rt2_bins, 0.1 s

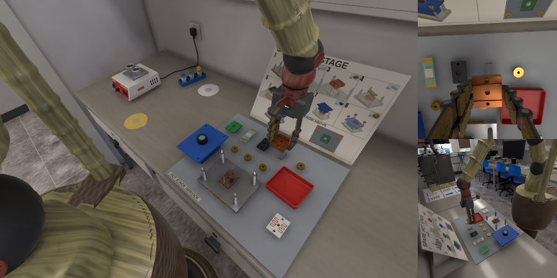R 399 476 112, -1 -1 -100, 87 -50 0, 49. Base. Camera 335 0 615, -25 64 -73, 96 25 -10

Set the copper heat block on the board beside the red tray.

0 132 131 114 128 128 128 171 128 128 128
